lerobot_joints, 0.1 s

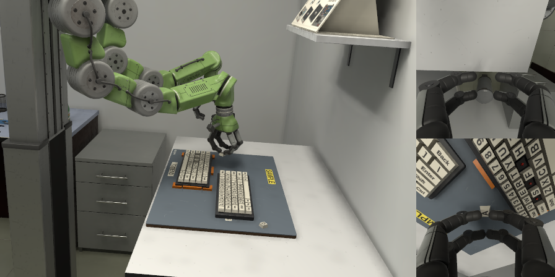R joints -40 11 43 46 38 -111 -69, 490 152 67, 10 12 -99, -82 58 -1, 9, tips 18 -13 131, 18 13 131, -18 8 129, -18 -8 129. L joints 39 -10 59 58 48 -135 11, 409 482 93, 0 5 -100, -100 0 0, 28, tips 18 22 130, 18 -22 131, -18 -22 131, -18 22 131. Torso joints 804. Base. Camera 459 -1273 575, -2 95 -31, 100 5 7
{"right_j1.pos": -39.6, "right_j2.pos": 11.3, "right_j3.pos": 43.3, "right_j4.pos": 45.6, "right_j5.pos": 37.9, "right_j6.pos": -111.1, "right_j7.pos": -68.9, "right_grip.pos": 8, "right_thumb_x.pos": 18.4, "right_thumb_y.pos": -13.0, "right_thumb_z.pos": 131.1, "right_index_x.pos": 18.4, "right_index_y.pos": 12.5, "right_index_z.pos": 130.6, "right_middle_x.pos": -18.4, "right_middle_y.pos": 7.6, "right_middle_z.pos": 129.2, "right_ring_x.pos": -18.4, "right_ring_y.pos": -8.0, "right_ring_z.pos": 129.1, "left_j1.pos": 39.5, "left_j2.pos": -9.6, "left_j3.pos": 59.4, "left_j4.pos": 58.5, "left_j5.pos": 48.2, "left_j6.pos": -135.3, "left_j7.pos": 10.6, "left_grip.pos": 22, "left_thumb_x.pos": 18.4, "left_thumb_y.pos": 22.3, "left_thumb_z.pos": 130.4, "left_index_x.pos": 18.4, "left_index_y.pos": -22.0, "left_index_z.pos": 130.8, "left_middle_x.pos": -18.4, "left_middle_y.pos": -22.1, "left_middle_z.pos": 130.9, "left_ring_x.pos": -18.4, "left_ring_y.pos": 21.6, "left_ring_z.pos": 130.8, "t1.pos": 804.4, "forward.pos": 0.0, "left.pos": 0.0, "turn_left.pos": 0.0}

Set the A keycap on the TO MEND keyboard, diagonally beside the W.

{"right_j1.pos": -46.0, "right_j2.pos": 7.3, "right_j3.pos": 45.2, "right_j4.pos": 48.8, "right_j5.pos": 42.2, "right_j6.pos": -114.7, "right_j7.pos": -81.9, "right_grip.pos": 0, "right_thumb_x.pos": 18.4, "right_thumb_y.pos": -10.9, "right_thumb_z.pos": 129.3, "right_index_x.pos": 18.4, "right_index_y.pos": 8.5, "right_index_z.pos": 128.7, "right_middle_x.pos": -18.4, "right_middle_y.pos": 6.8, "right_middle_z.pos": 129.2, "right_ring_x.pos": -18.4, "right_ring_y.pos": -7.8, "right_ring_z.pos": 129.1, "left_j1.pos": 39.4, "left_j2.pos": -9.6, "left_j3.pos": 59.4, "left_j4.pos": 58.5, "left_j5.pos": 48.1, "left_j6.pos": -135.2, "left_j7.pos": 10.6, "left_grip.pos": 23, "left_thumb_x.pos": 18.4, "left_thumb_y.pos": 22.3, "left_thumb_z.pos": 130.6, "left_index_x.pos": 18.4, "left_index_y.pos": -22.3, "left_index_z.pos": 130.9, "left_middle_x.pos": -18.4, "left_middle_y.pos": -22.0, "left_middle_z.pos": 131.1, "left_ring_x.pos": -18.4, "left_ring_y.pos": 21.8, "left_ring_z.pos": 130.9, "t1.pos": 804.4, "forward.pos": 0.1, "left.pos": 0.1, "turn_left.pos": 0.0}
